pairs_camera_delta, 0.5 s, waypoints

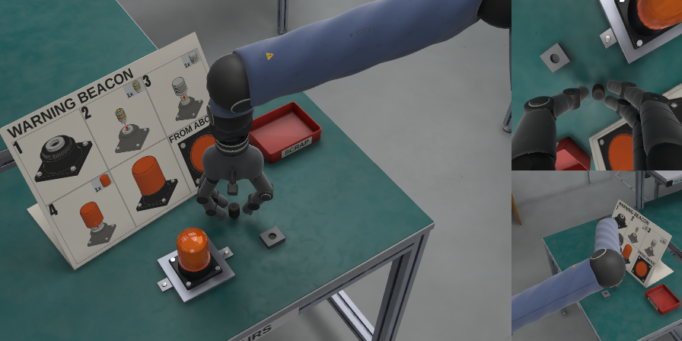R -40 70 1325, 1 66 76, -100 -3 4, 28, tips 0 -25 175, 15 26 176, -15 25 177. Camera 1080, -1 -66 -75

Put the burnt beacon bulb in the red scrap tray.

position x=+0 y=+0 z=+0 grip=-1 thumb thumb_x=+0 thumb_y=-1 thumb_z=+2 index index_x=+0 index_y=-2 index_z=+2 middle middle_x=+0 middle_y=+0 middle_z=+1
